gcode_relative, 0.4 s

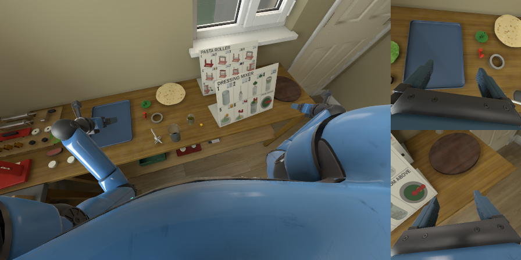R 434 -726 147, 65 -27 -71, -39 -92 0, 76. L 548 363 195, 64 -8 -77, -12 -99 0, 94. Base. Camera 93 -12 782, 45 -10 -89, -22 -98 0

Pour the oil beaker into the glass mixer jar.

M100 (base) 17.4 95.4 -6.3
